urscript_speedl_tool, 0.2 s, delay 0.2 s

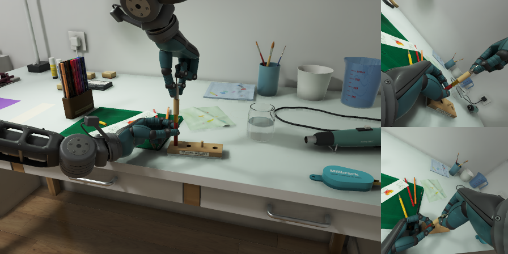R -33 216 655, -3 100 -7, 62 7 78, 0, tips 15 36 124, 16 59 126, 7 44 65, -10 42 58. L -41 316 649, 100 3 -1, -1 -1 -100, 4, tips 16 -39 124, 22 -59 123, 5 -58 122, -10 -40 67. Base. Camera 372, 0 43 90, 100 0 0

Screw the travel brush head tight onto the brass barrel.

speedl(in_tool([0.000, 0.002, -0.001, 0.06, 0.14, 1.74]), a=5) # right
rq_move(254) # right
set_thumb([0.000, 0.000, 0.000]) # right
set_index([0.000, 0.000, 0.000]) # right
set_middle([0.000, 0.000, 0.000]) # right
set_ring([0.000, 0.000, 0.000]) # right
speedl(in_tool([0.000, 0.000, 0.000, 0.00, 0.00, 0.00]), a=5) # left
rq_move(255) # left
set_thumb([0.000, 0.000, 0.000]) # left
set_index([0.000, 0.000, 0.000]) # left
set_middle([0.000, 0.000, 0.000]) # left
set_ring([0.000, 0.000, 0.000]) # left
set_base([0.000, 0.000, 0.00])
